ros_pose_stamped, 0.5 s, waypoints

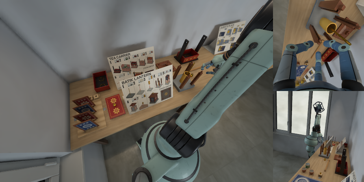R 186 -547 1047, 32 -7 -95, 93 -19 32, 33, tips 0 -25 147, 22 12 146, -21 12 146. Base. Head -32 57. Camera 28 173 1550, 46 -29 -84, -53 -85 0
pose: {position: {x: 0.1863, y: -0.5466, z: 1.0472}, orientation: {x: 0.765, y: 0.622, z: 0.103, w: 0.129}}
gripper: {position: 0.0334}
thumb: {thumb_x: 0.0000, thumb_y: -0.0248, thumb_z: 0.1466}
index: {index_x: 0.0216, index_y: 0.0121, index_z: 0.1463}
middle: {middle_x: -0.0215, middle_y: 0.0120, middle_z: 0.1465}
base: {forward: 0.0000, left: 0.0000, turn_left: 0.000}
head: {pan: -0.559, tilt: 1.000}

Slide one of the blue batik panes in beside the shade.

pose: {position: {x: 0.2571, y: -0.4240, z: 1.1043}, orientation: {x: 0.765, y: 0.628, z: 0.019, w: 0.144}}
gripper: {position: 0.0356}
thumb: {thumb_x: 0.0000, thumb_y: -0.0257, thumb_z: 0.1469}
index: {index_x: 0.0229, index_y: 0.0125, index_z: 0.1468}
middle: {middle_x: -0.0228, middle_y: 0.0125, middle_z: 0.1470}
base: {forward: 0.0001, left: 0.0000, turn_left: 0.000}
head: {pan: -0.557, tilt: 0.999}
